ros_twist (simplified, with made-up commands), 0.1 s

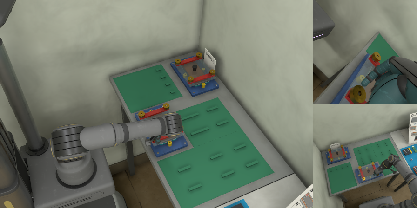R 355 -27 863, 1 1 -100, -6 100 1, 23, tips 13 15 104, 13 64 105, 6 36 62. Base. Camera 89 -765 1923, 23 62 -75, 94 -35 0

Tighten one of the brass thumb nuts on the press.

twist: {linear: {x: -0.001, y: -0.003, z: 0.000}, angular: {x: 0.00, y: -0.02, z: 0.00}}
gripper: {position: 0.023}
thumb: {thumb_x: 0.000, thumb_y: 0.000, thumb_z: 0.000}
index: {index_x: 0.000, index_y: 0.000, index_z: 0.000}
middle: {middle_x: 0.000, middle_y: 0.000, middle_z: 0.000}
cmd_vel: {linear: {x: 0.000, y: 0.000}, angular: {z: 0.00}}
